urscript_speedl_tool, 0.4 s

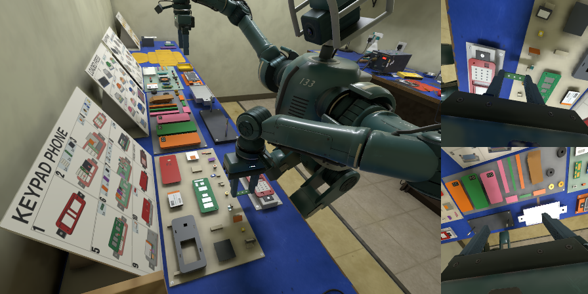R -141 200 944, 0 100 0, -30 0 95, 110. L 83 433 397, -1 100 0, -95 -1 -30, 42. Base. Camera 480, 3 59 81, 100 -5 0

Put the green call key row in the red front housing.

speedl(in_tool([0.000, 0.000, 0.000, 0.00, 0.00, 0.00]), a=5) # right
rq_move(0) # right
speedl(in_tool([-0.098, -0.140, 0.009, -0.02, 0.01, -0.02]), a=5) # left
rq_move(161) # left
set_base([0.000, 0.000, 0.000])
